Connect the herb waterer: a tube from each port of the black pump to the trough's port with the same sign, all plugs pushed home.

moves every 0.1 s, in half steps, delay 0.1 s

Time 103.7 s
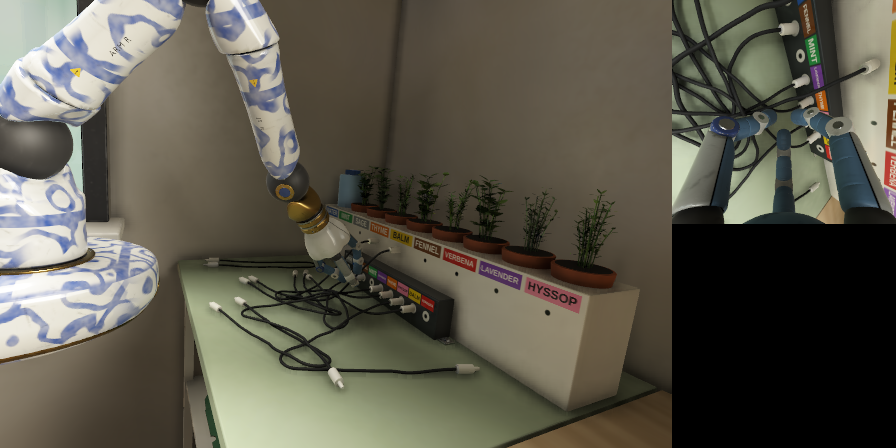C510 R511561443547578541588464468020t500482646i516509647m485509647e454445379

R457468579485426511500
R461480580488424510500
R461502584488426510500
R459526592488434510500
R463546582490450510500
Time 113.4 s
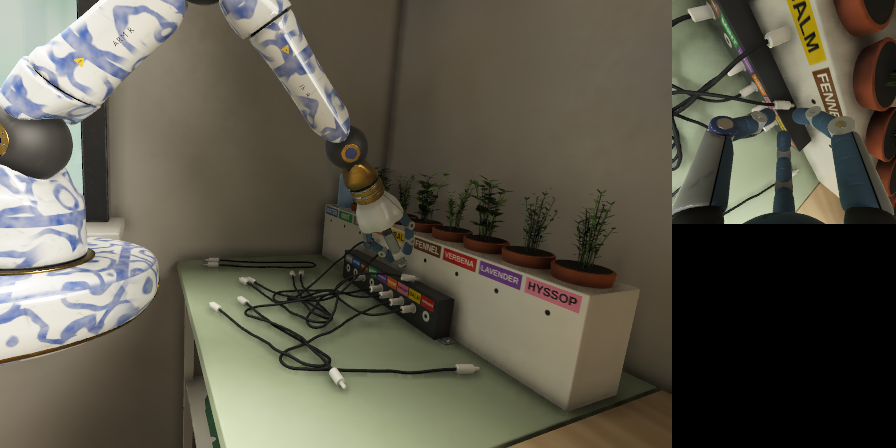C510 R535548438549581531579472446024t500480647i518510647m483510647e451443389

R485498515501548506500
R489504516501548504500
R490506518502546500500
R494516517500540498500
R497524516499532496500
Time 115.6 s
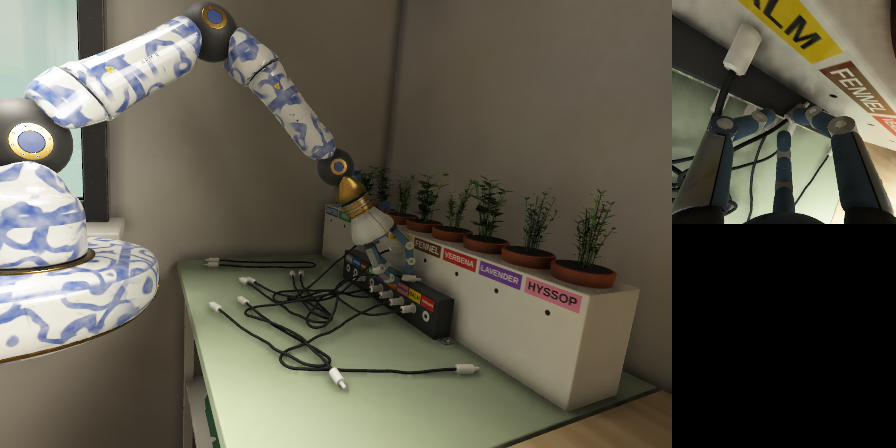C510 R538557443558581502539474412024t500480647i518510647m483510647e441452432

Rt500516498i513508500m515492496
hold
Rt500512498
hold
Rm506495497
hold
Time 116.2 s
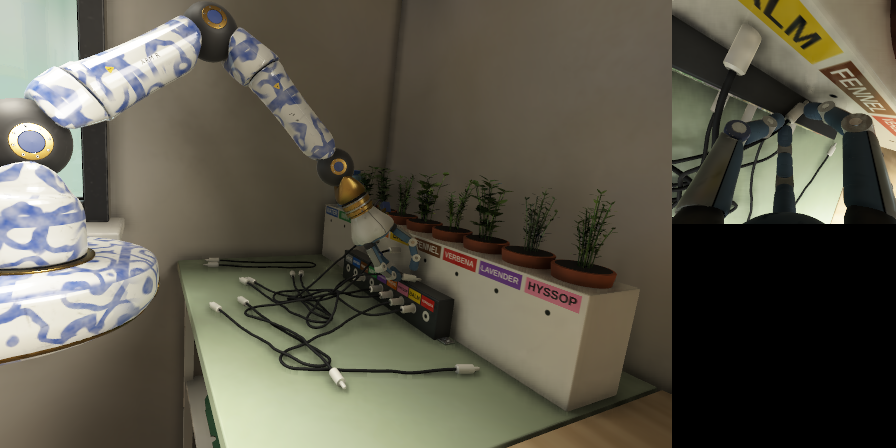C510 R538557443558581502539474412019t500492646i530517647m492506646e441452432

hold
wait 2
R498498498500494498500
R497494495499486494500
R494490491500472490500
R493484486498462487500
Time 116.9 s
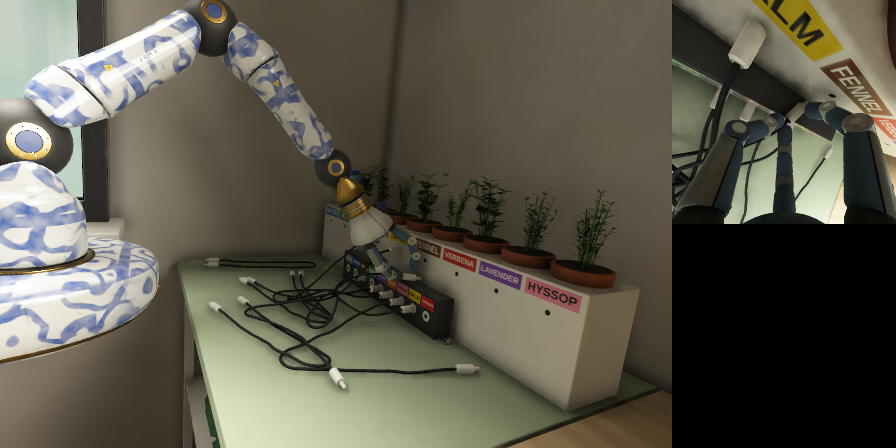C510 R537557442560580506545472415020t500492647i531518647m492506646e442450429

R496474479501458484500
R499466477503458484500
R501464476502464488500
R502470478502474490500
R503480486501482494500
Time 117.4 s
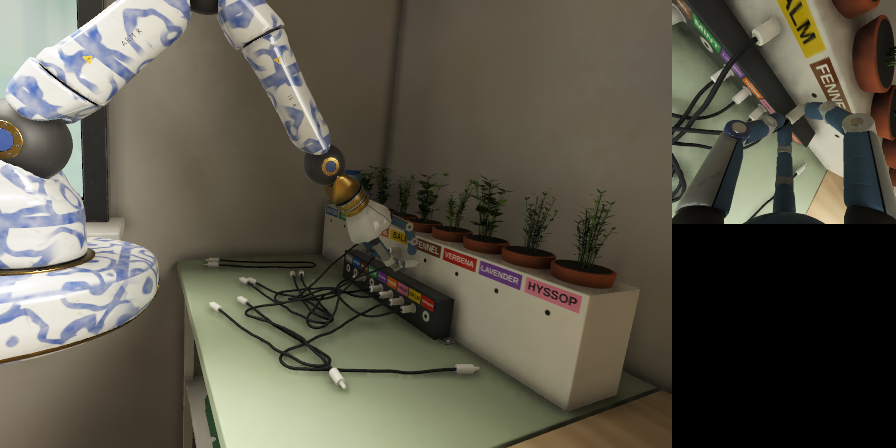C510 R536550437563572528568466435020t500492647i531518647m492506646e449442400

R502488490501488496500
R501494494
hold
hold
hold
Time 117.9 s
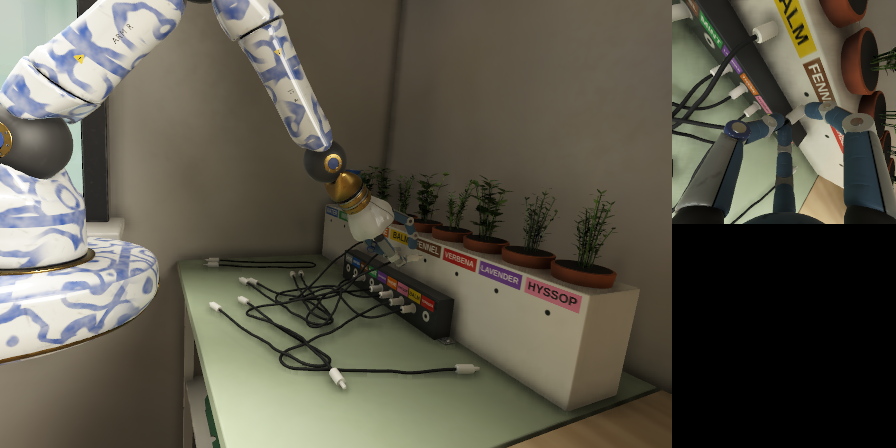C510 R536548436563571533572464440020t500491647i531518647m492506646e450441391

hold
R505502503496492507500
R511504504493484513500
R514504503493484513500
R509502504494486511500
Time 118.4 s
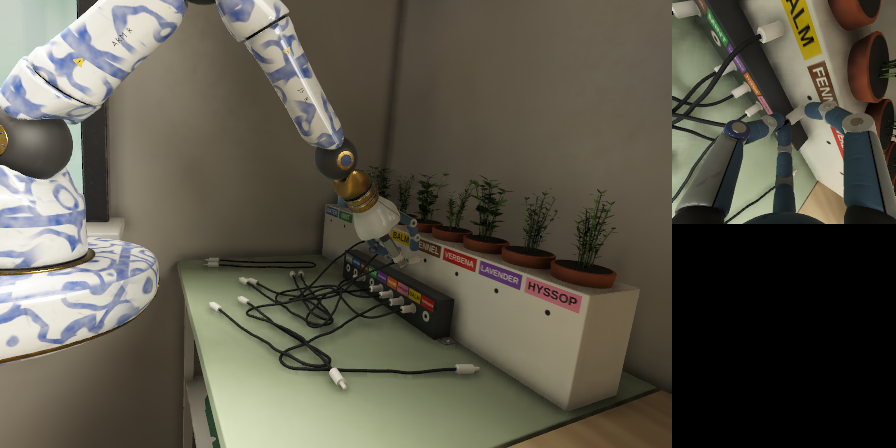C510 R537549436556575535578467446020t500491647i531518647m492506646e452443388

R504500501
hold
hold
hold
R507500506
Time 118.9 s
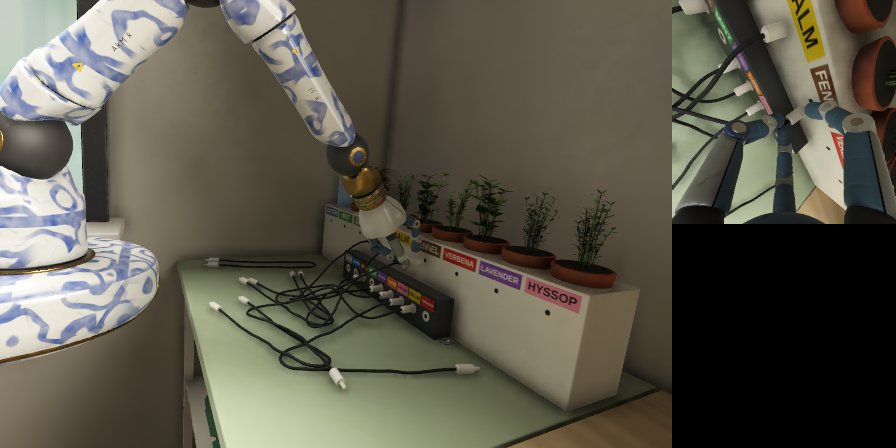C510 R538550437551578536581469451020t500491647i531518647m492506646e454445384

R512500511
R512502511
R511500506502500498500
R507500504509504487500
R504504503517508475500
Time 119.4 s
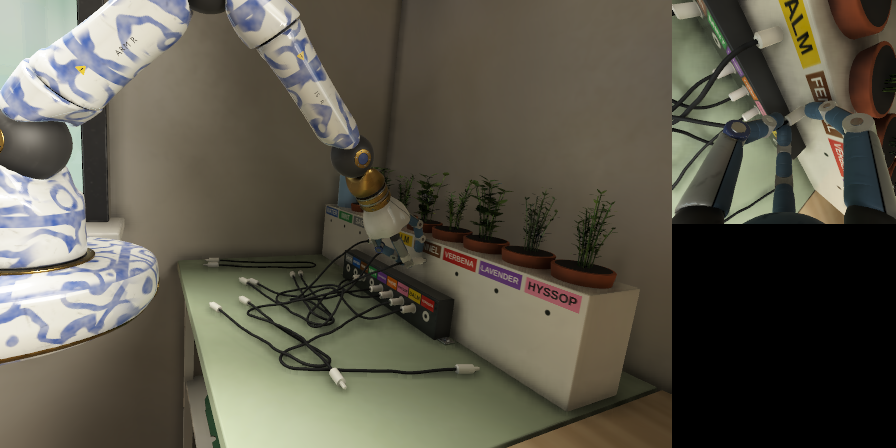C510 R540550439552577537581469450020t500491647i531518647m491504646e455447384

R502506502521510468500e501502523
R502506500519512467500
R502502502512508480500
R504500501
R506500501501500496500
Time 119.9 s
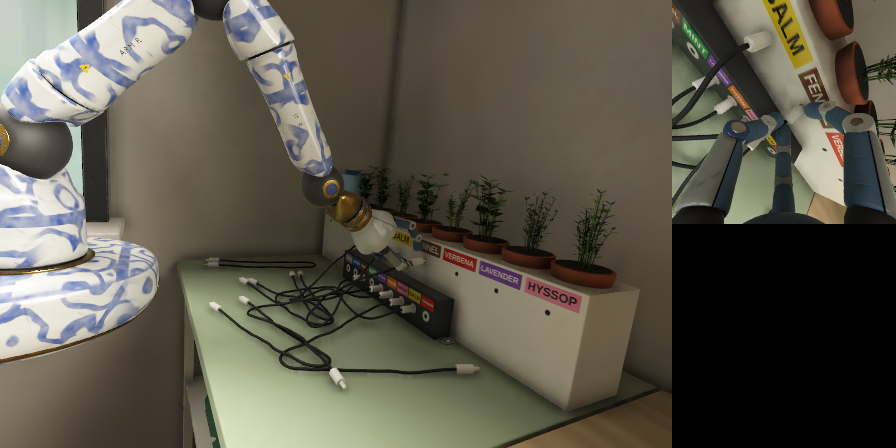C510 R540551439570558541569460439020t500491647i531518647m491504646e456447389

hold
hold
hold
Ri485491501
hold
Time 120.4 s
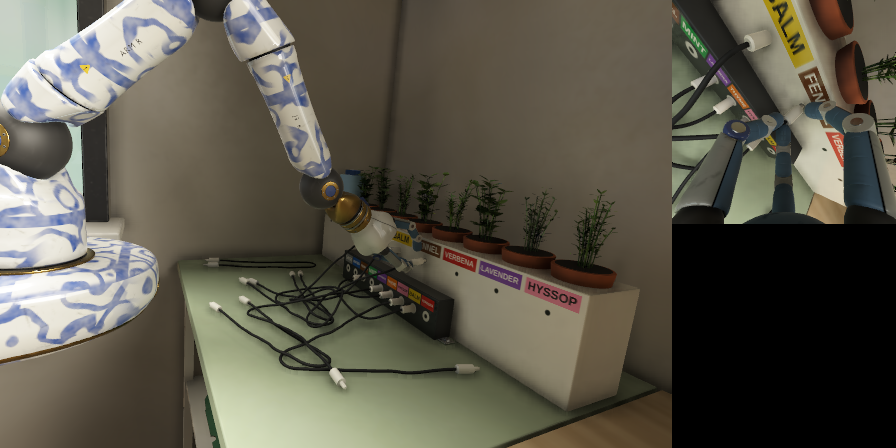C510 R540551439570558541569460440020t500491647i531518647m491504646e456448389

Ri485492499
hold
Ri496498499
hold
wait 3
R505492497
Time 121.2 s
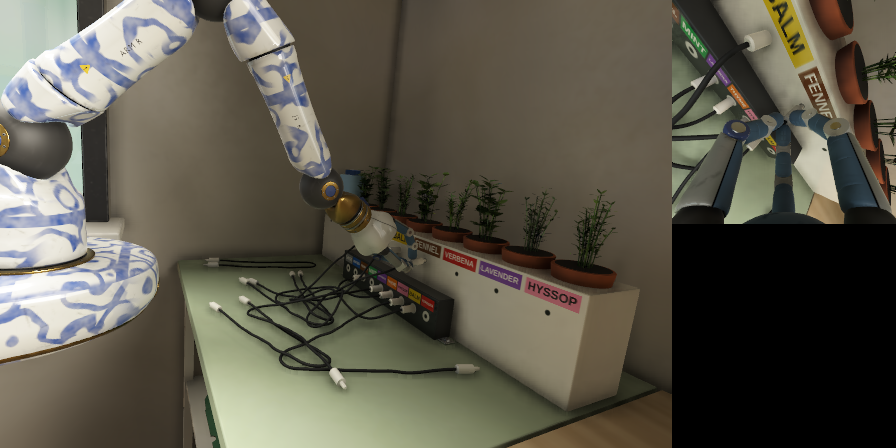C510 R540551439570558541569460440007t500491647i514508647m491504646e456448389

R507488495
R509490498
R512494502
R519496508
R524496511
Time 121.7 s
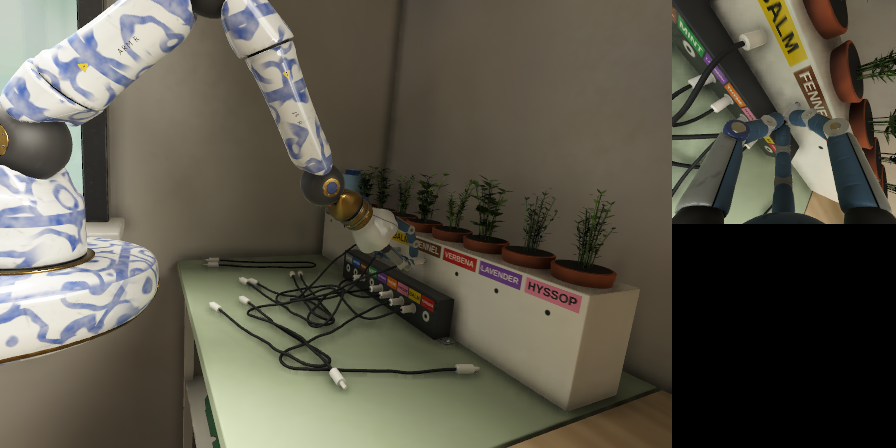C510 R541550438570558541569460440007t500491647i513508647m491503646e456447388

R530498514t500506497m507498497
R534496515t500510495m512498495
R532496513t500516492m519499492
Rt500521489m525499489
Rt500526486m527502488
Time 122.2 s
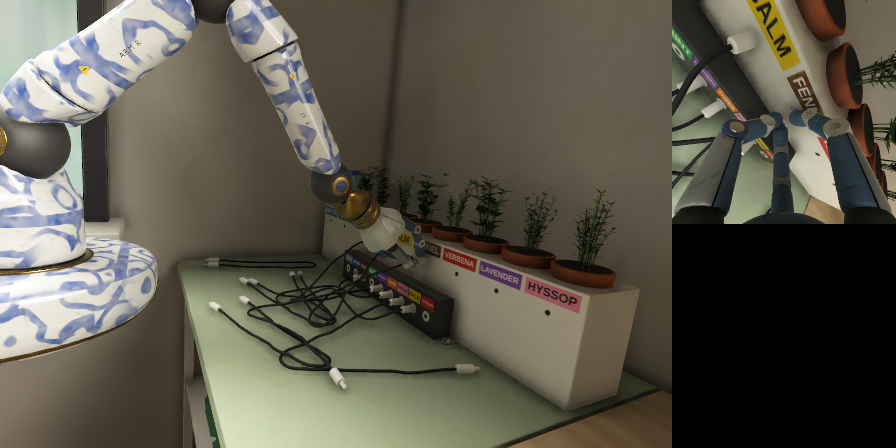C510 R544550439570559541569460440008t500490647i513508647m490501645e457449389

R523496509t500529483m529504487
Rt500531480m530504486
hold
Rt500501498m509494495
R525492505t500500497i500499500m513490492
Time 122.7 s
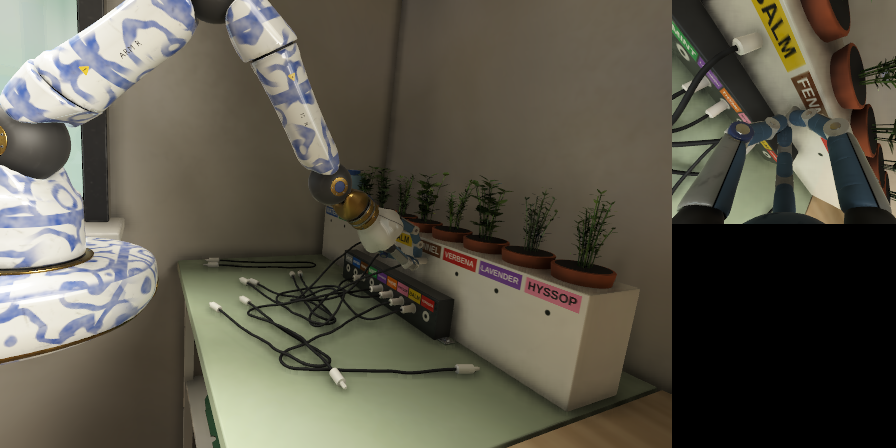C510 R543550440569559541570460440004t500496646i513508647m492506645e457449389

R516494503t500502496m518488489
R504498503t500508494m522491486
R492498498t500515493m525494485
R489498496t500519492m527496483
R491498496m509500496
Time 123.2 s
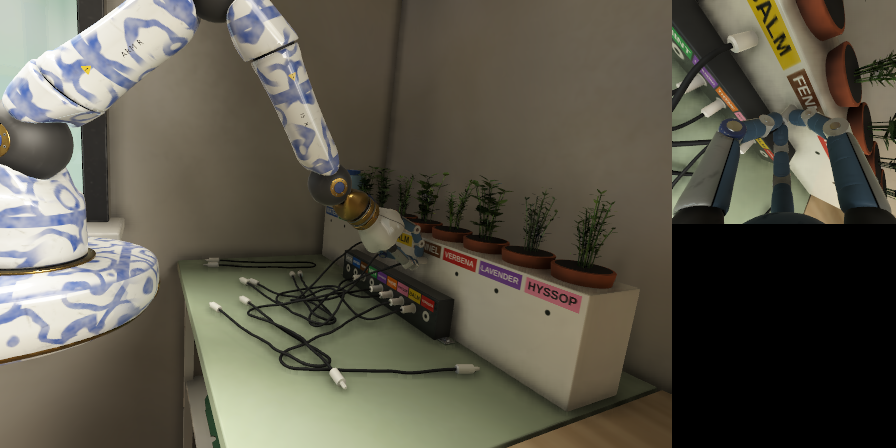C510 R543550439571558541569459440007t500490646i514507647m491501645e456448389

Rt500516492m511498494
Rt500516492m515494491
Rt500516491m520490487
Rt500516491m522488484
Rt500516491m522486483
R496498497t500488501i499500500m495501501
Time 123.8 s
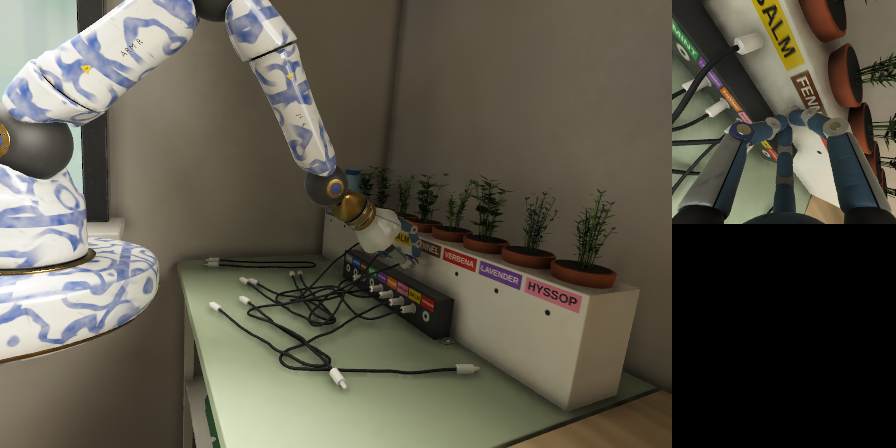C510 R542550439571557542569459440003t500496646i514507647m492506646e456448389

R500498500500500500500t500482500i502501500m491503501
R498500500500498502500t500482500m490504501
R496498499t500491500m494503501
R491494496t500501500m499501500
R477490491500496498500t500504500
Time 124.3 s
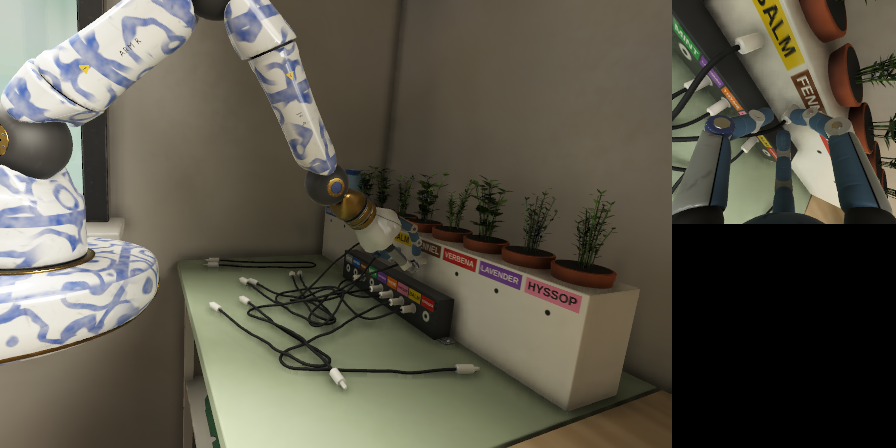C510 R542550439570558542569460440023t500478646i515508647m483509647e456448388

R457484491502492492500t500504500
R434478495502486480500
R419478508503474474500
R414484523504462478500
R417490536505452485500
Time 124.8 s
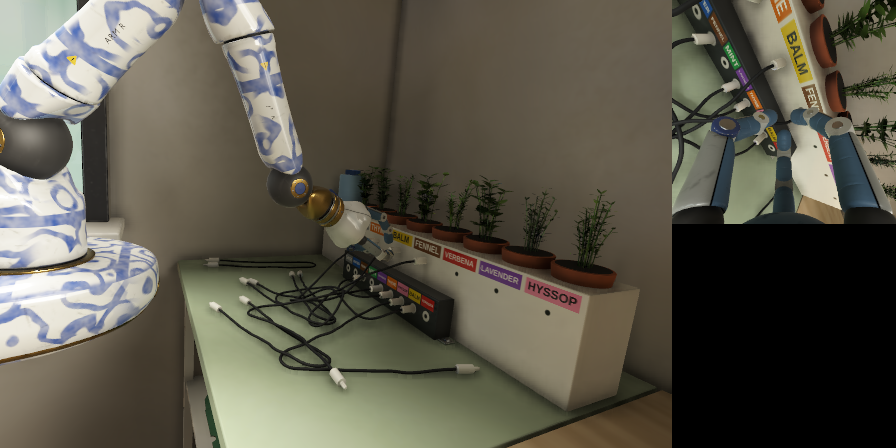C510 R525544440570547554571451450020t500482646i515508647m484509647e451443384

R427498546502446490500
R441502549501444496500
R453506550498444502500
R459510549495444503500m501500500
R463512550493446503500e522522502
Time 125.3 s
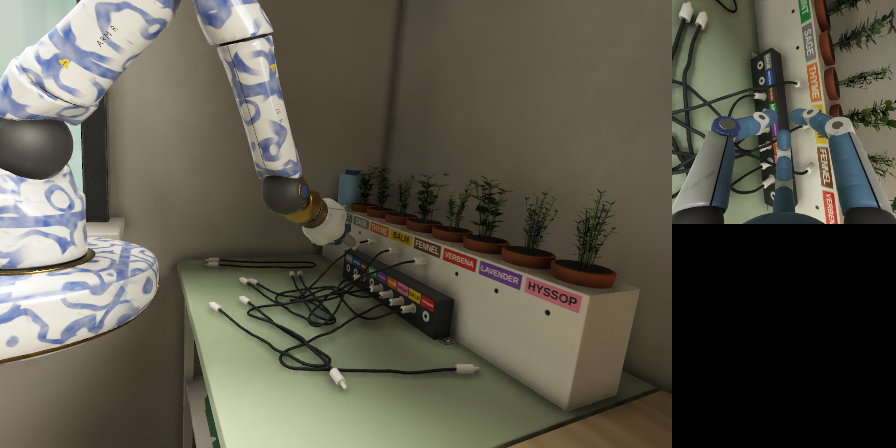C510 R507544453538544582584448489020t500482646i515508647m484509647e453445376

R465516552491446504500e523522525
R464522556487446503500
R463528562481446504500
R459538569473446503500
R460546576465452501500
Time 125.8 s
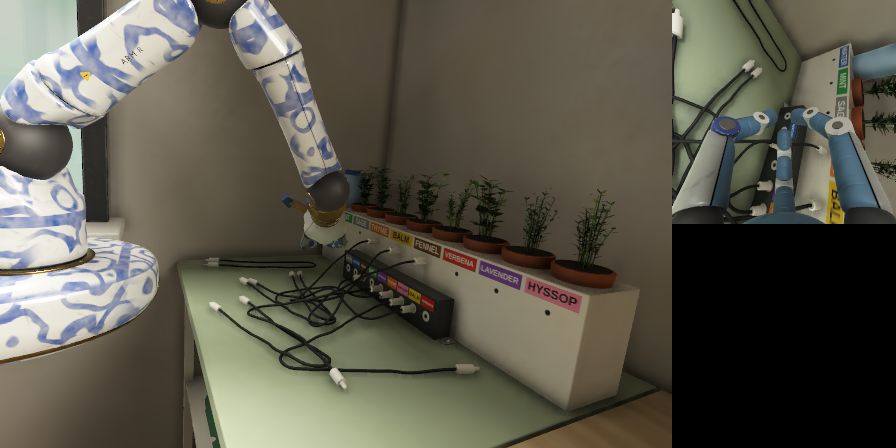C510 R496551469492555583579453539019t500482646i515508647m485509647e459451385

R463556572455464499500
R467558563454474497500
R473558552458482494500
R482550537469490494500
R489538522480496496500
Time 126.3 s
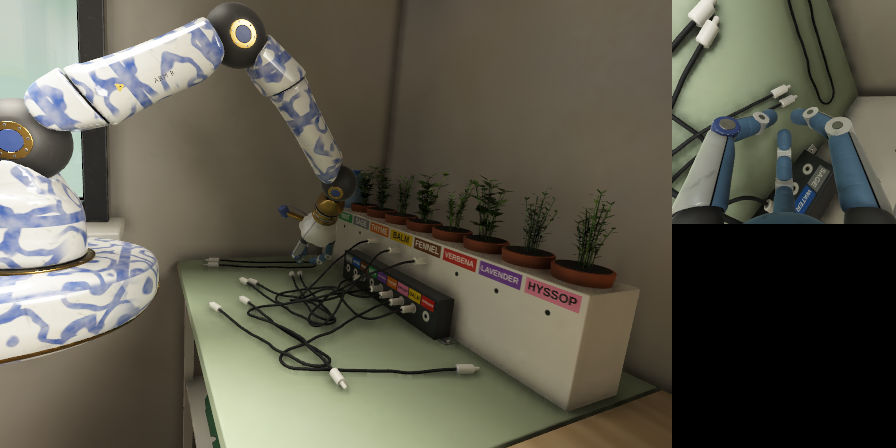C510 R487567485474582551562474574019t500482646i515508647m485509647e457457415

R494522509
R500508502
hold
hold
R498500500
hold
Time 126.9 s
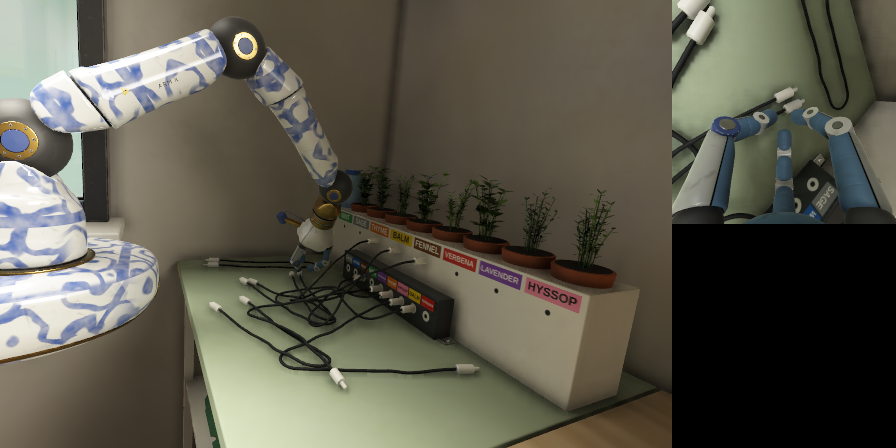C510 R486571486474585546562477575019t500482646i515508647m485509647e456460422

hold
hold
R499506504498500500500
R498514510498502500500
R495524513e507514506
R493528513500502498500e509518504
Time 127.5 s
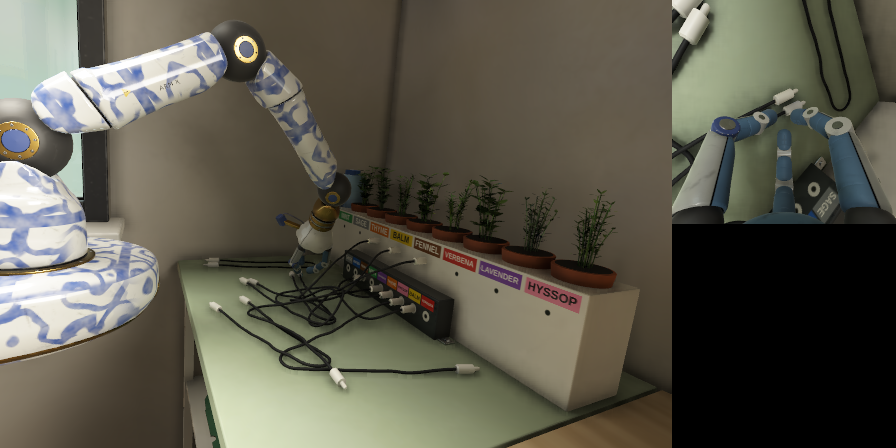C510 R485573487475585546562478575019t500482646i515508647m485509647e456461423

R496524509
R497516505
hold
hold
R500500500
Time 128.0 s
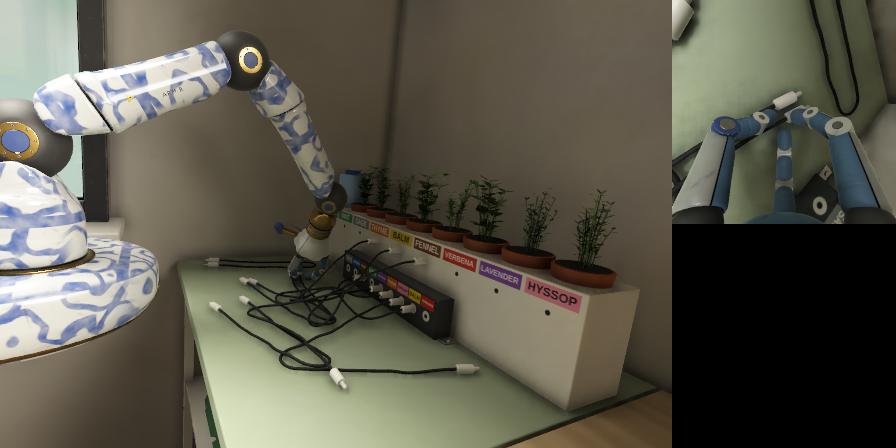C510 R484578490476585546562477575019t500483646i515508647m485509647e457464424

Rt500513498i515509500m513492496
Rm516489495
Rm515491495
Rm507495497
Rm505496496
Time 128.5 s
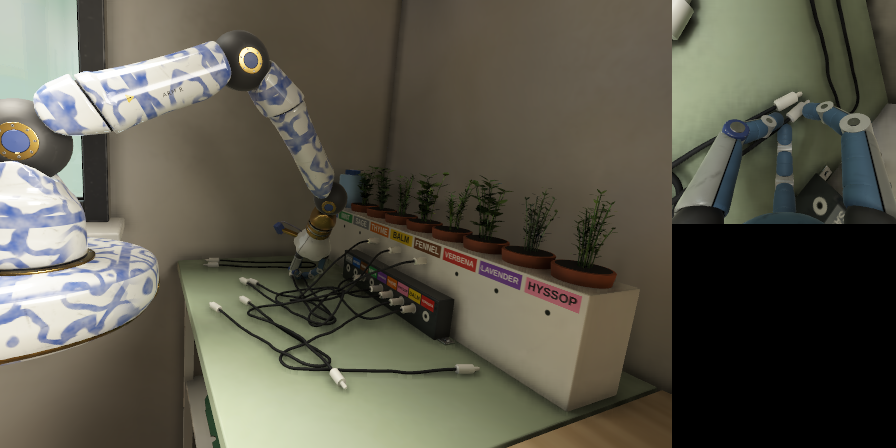C510 R484578490476585546562477575018t500491646i529517647m493505646e457464424

Ri501501500
hold
hold
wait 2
R500482498502502502500
R503458495505504503500
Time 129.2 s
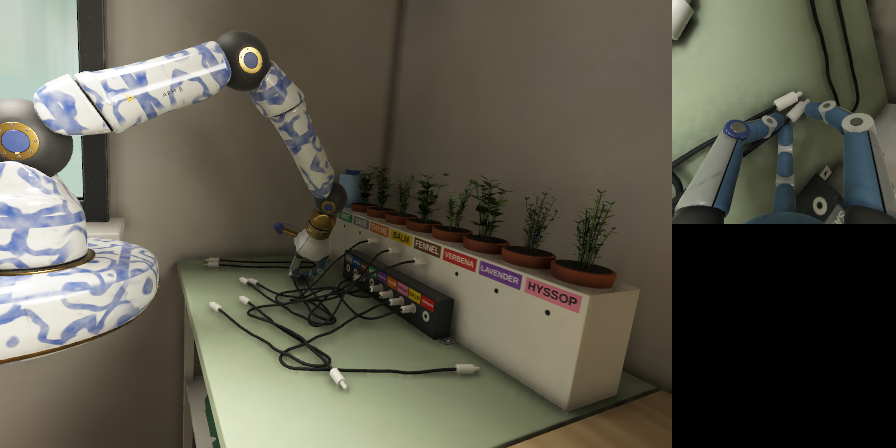C510 R484578490476585546562477575020t500492646i531518647m493506646e457464424

R514430482518512510500
R524410470530524514500e511456416
R534410452530542514500e502446400
R536424442524558511500e487442403
R532450443517566508500e478450416
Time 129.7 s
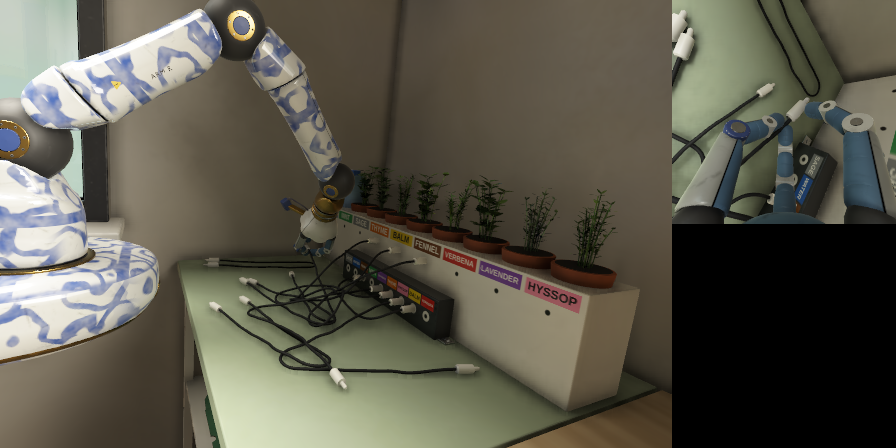C510 R489559484480573565578471556020t500492646i531518647m493506646e457453408

R526472450511566506500
R519486459507556504500m505495497
R511496466504548503500
R508500473502542502500
R507504477502538502500
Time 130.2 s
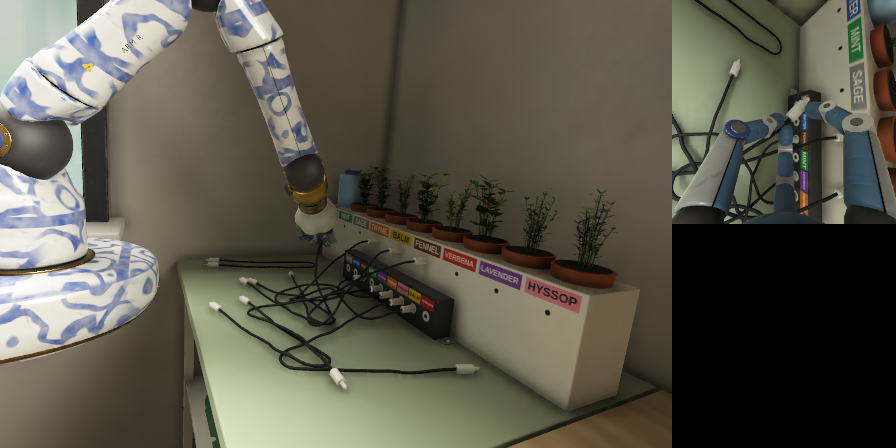C510 R497551471518566573596472502020t500492646i531518647m493506646e452443392

R509508477500540502500
R511510476500544500500
R511516474498546500500
R516524473496548501500
R524540474494550501500
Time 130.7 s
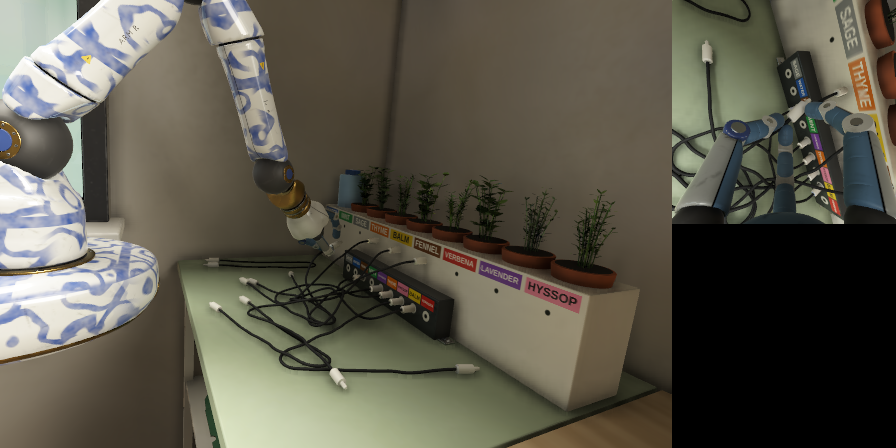C510 R500554464544566561590473465020t500492646i531518647m493506646e445439401

R529554477488548500500
R537560491484534499500
R540558506484520501500
R534542511488510500500
R524524513
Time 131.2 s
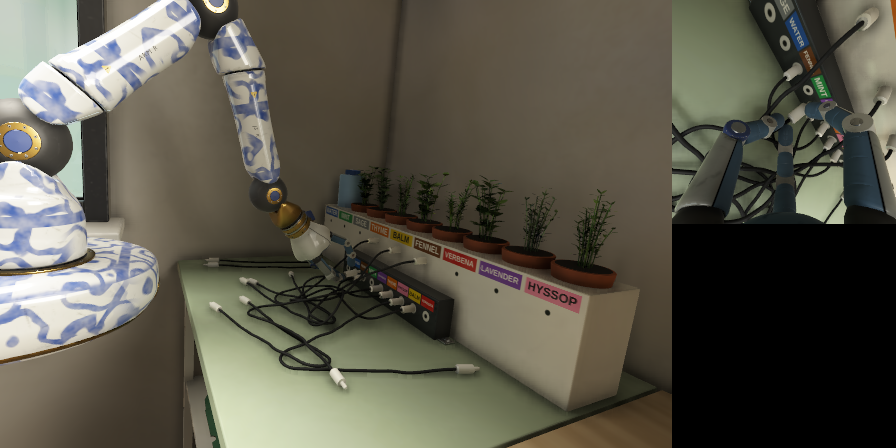C510 R509567459561572535573467440020t500492646i531518647m493507646e445447421

R513510509498502498500
hold
R500500500
hold
hold
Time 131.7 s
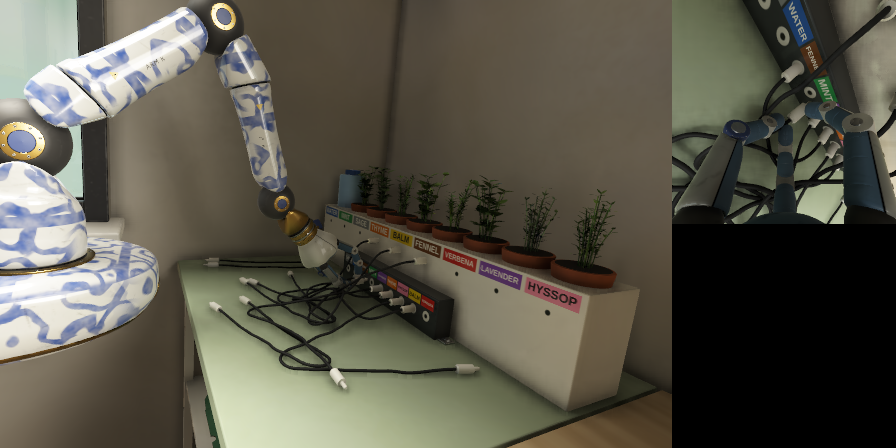C510 R512571461562572532572465440020t500492646i531518647m493506646e446450425

hold
R505502503497494505500
R511504506495488513500
R513504505495488513500
R509502504494490509500
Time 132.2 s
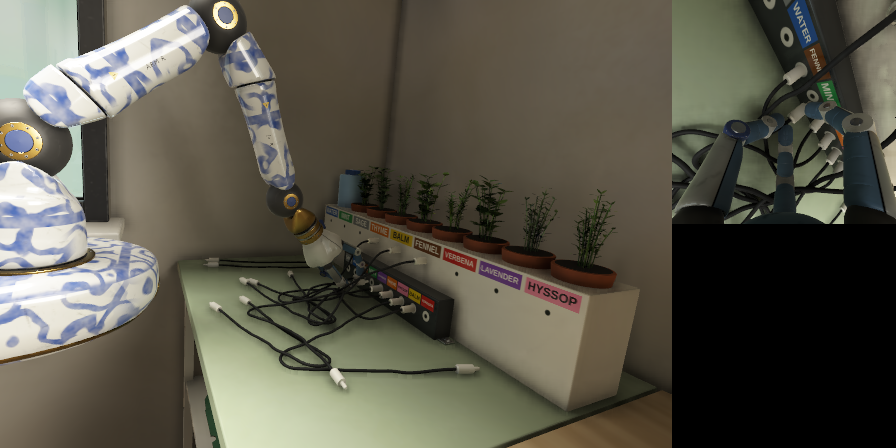C510 R513572461556576533577468445020t500492646i531518647m493506646e448450422

R505500503497494505500
hold
hold
hold
R505498503
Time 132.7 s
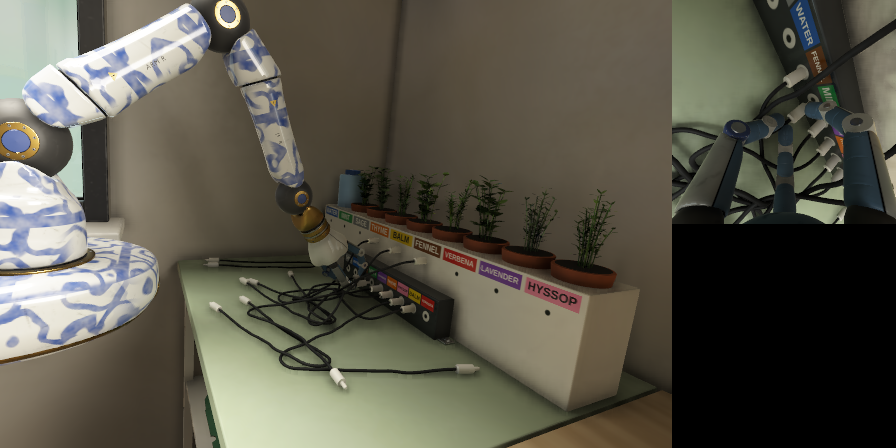C510 R514572462552579533580469448020t500492646i531518647m493506646e450451420

R511498508
R513498509
R514498509500500498500
R509500506506502489500
R505502505512506480500
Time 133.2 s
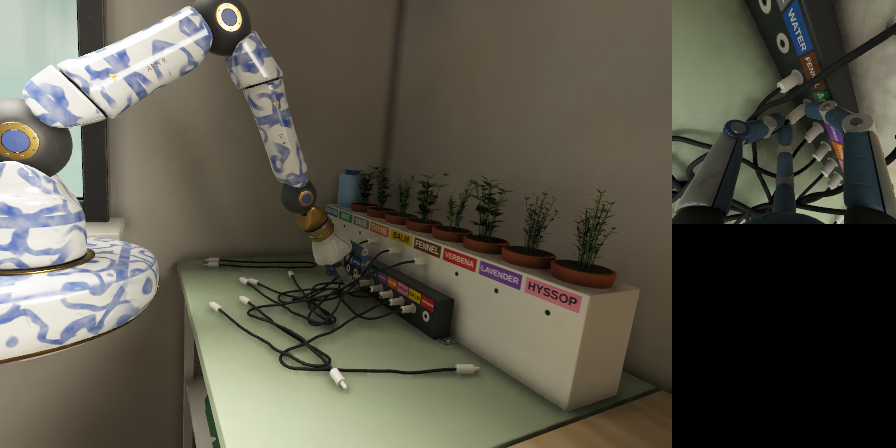C510 R517572464553578534579469448020t500491646i531518647m492505646e450452420

R504506503515506475500
R504506501513506474500e505524527
R504502501509504484500
hold
hold
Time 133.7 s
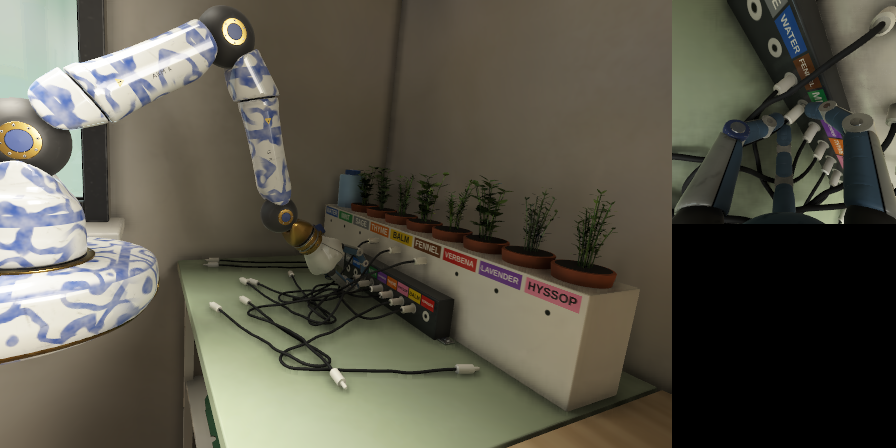C510 R517572464566564539571462441020t500491646i531518647m492505646e451455425

Ri491495500
Ri484491500
hold
hold
hold
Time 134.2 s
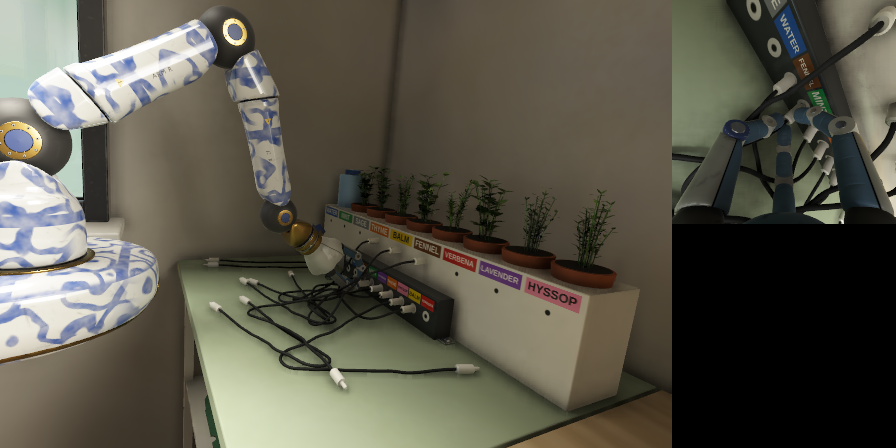C510 R517572464567564539571462441009t500491646i517510647m492505646e451456425

hold
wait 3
R506496499
R507492495
R509492498
R512496502
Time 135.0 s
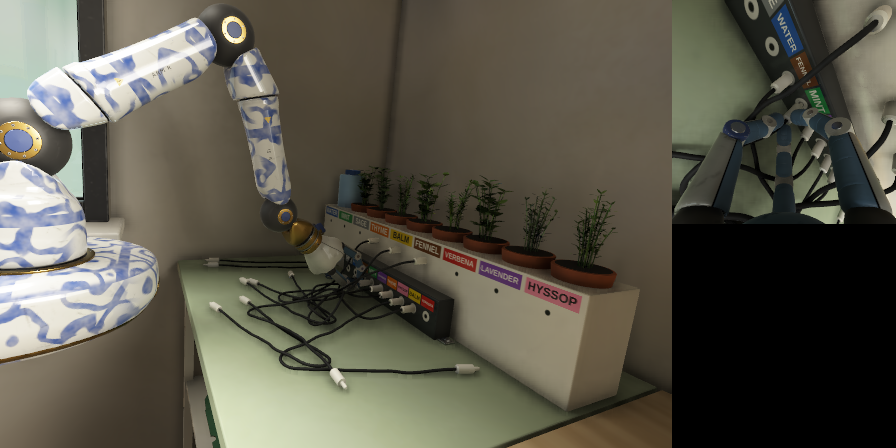C510 R517571463567564539571462441008t500491646i515509647m492505646e451455424

R519498508
R526498511
R530496512
R534496513t500507498m510498496
R530496512t500512495m517498493
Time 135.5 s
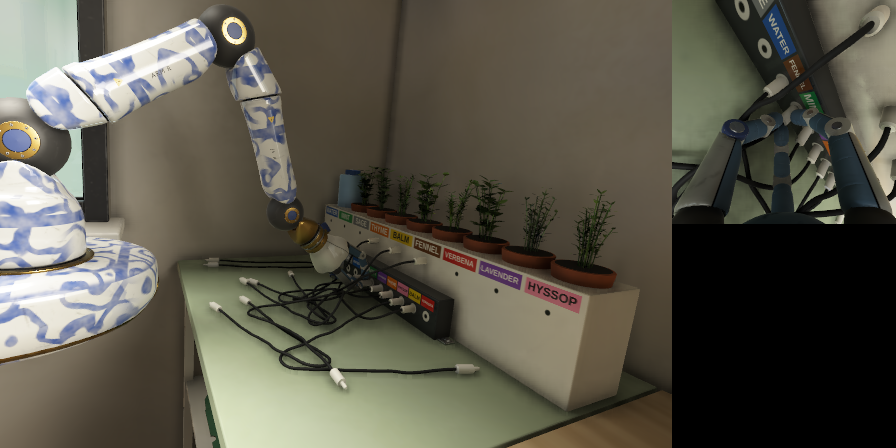C510 R520571464566565538571462441009t500489647i515509647m490501645e451456424

Rt500518492m523499489
Rt500522489m528499486
R523498509t500525486m529500484
Rt500526483m530499482
hold
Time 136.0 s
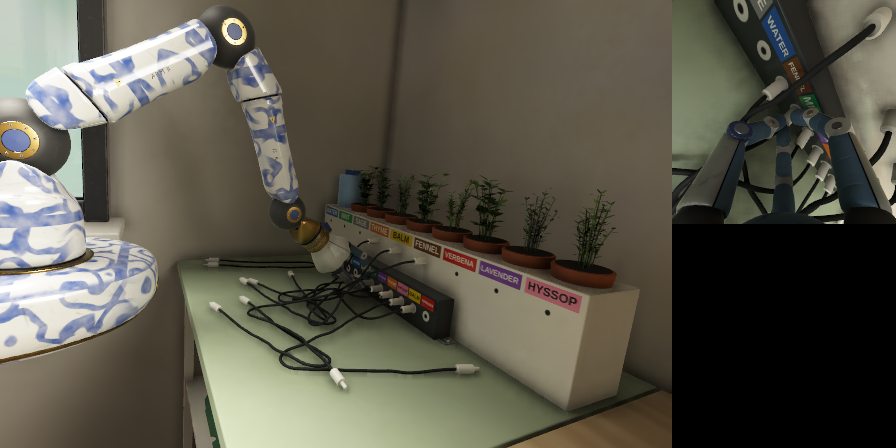C510 R520571465565565538572462441006t500494646i515509647m491505646e452456424

R525494505
R518494504
R508494500
R499494496
R493494493t500497500m524495486
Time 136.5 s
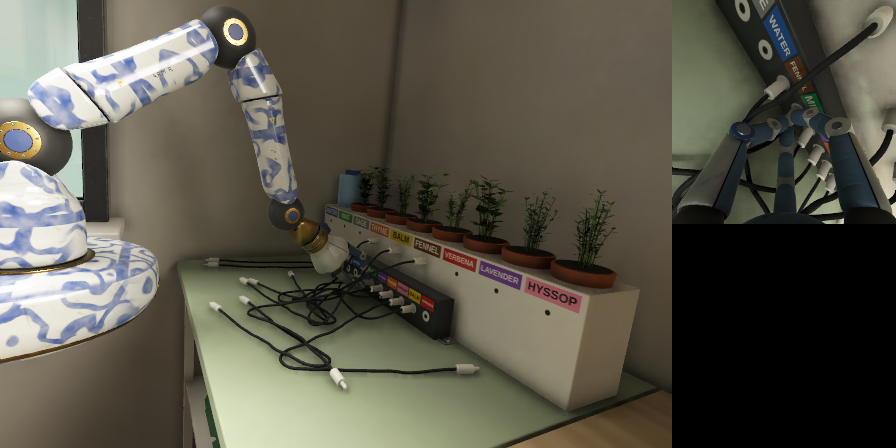C510 R519572465566565538571462441004t500498645i515509647m493508645e452456424

R493494493t500494500m520495489
R493496493t500493500m516495491
Rt500500499m512495493
Rt500504499
Rt500505499
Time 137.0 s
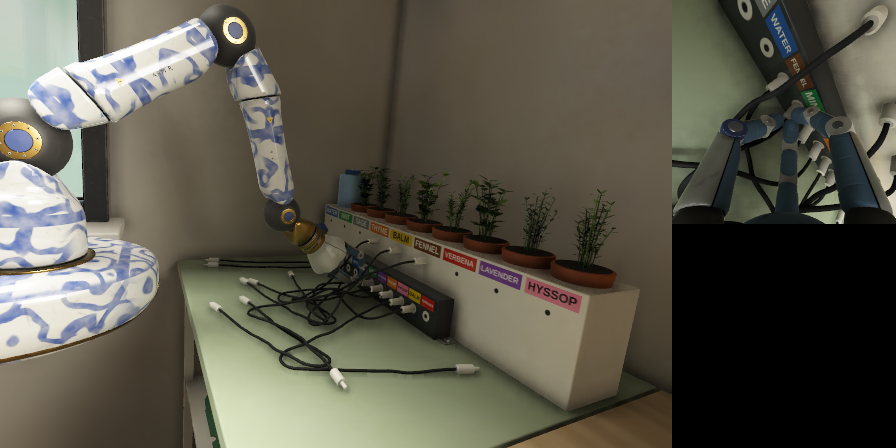C510 R518571464567563539571462441007t500491645i517508647m505506640e451455424

hold
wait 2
Rt500491501i496499499m483503506
R498498500t500487501i498500499m481505506
R496498499t500487500m483504505
R493498496t500491500m488502503
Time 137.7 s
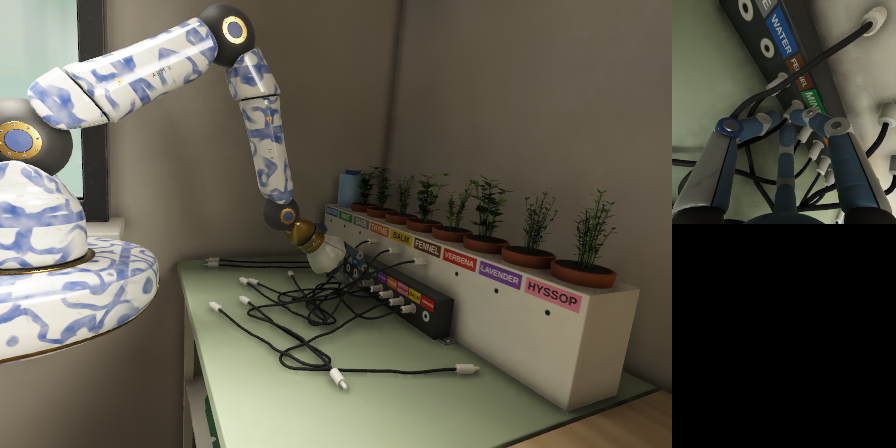C510 R518571464567563539571462441014t500483647i515508647m491508645e451455424

R483492492500496500500m496500501
R468482485500490498500t500498500
R448466477502478490500t500501500
R430456474505464485500t500504500
R435458481507452487500t500505500
